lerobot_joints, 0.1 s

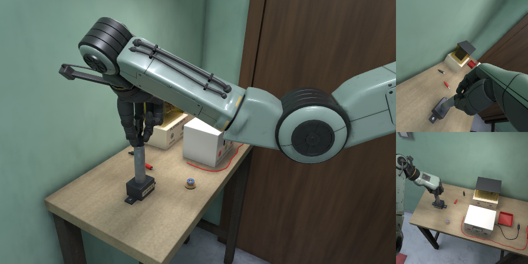R joints -20 52 59 -40 -110 80, 766 117 171, 0 0 -100, 26 -97 0, 12, tips 21 40 148, 31 72 150, 8 71 150, -13 48 75. Torso joints 667. Camera 359 542 484, 44 -77 -45, -85 -52 6
{"j1.pos": -19.9, "j2.pos": 52.1, "j3.pos": 59.1, "j4.pos": -39.6, "j5.pos": -109.8, "j6.pos": 80.4, "grip.pos": 11, "thumb_x.pos": 21.4, "thumb_y.pos": 40.2, "thumb_z.pos": 148.4, "index_x.pos": 30.5, "index_y.pos": 72.3, "index_z.pos": 150.2, "middle_x.pos": 8.0, "middle_y.pos": 70.6, "middle_z.pos": 149.6, "ring_x.pos": -13.4, "ring_y.pos": 48.4, "ring_z.pos": 75.3, "t1.pos": 666.9}

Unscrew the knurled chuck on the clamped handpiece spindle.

{"j1.pos": -19.2, "j2.pos": 46.4, "j3.pos": 70.6, "j4.pos": -37.6, "j5.pos": -104.7, "j6.pos": 64.2, "grip.pos": 0, "thumb_x.pos": 21.0, "thumb_y.pos": 57.3, "thumb_z.pos": 142.8, "index_x.pos": 29.5, "index_y.pos": 62.3, "index_z.pos": 147.2, "middle_x.pos": 7.7, "middle_y.pos": 62.8, "middle_z.pos": 146.7, "ring_x.pos": -13.4, "ring_y.pos": 48.4, "ring_z.pos": 72.3, "t1.pos": 667.0}
